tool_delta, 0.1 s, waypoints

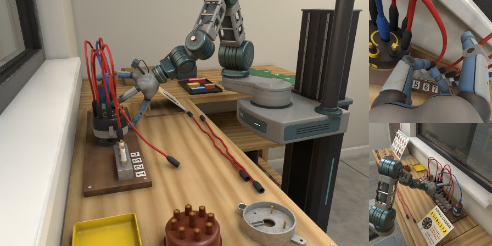R -234 311 1013, -86 51 -8, 0 16 99, 6, tips 0 -14 156, 97 0 156, 0 11 155, -94 0 158. Base. Camera 1283, -1 36 93, 100 2 0

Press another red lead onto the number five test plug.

R497501503500500500494t500510495i500500500m500485491r496500498 B500500501
